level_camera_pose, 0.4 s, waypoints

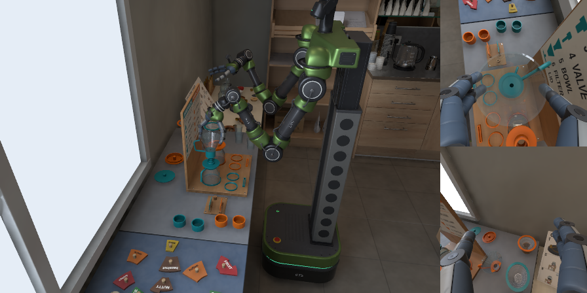R -39 678 1915, -91 34 -25, -27 0 96, 126, tips 0 -75 146, 12 74 147, -12 74 147. L -53 811 1403, -20 87 -45, -91 0 41, 90, tips 0 51 145, 12 -59 147, -12 -53 147. Base. Camera 1075, 0 52 85, 100 1 0
R490669729409534475473500596126t500500500i500500500m500500500 L487703601480587455409500541090t500500500i500500500m500500500 B500500500

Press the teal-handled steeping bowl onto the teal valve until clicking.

L487710601481588456409501541076t500468496i500530500m500532497
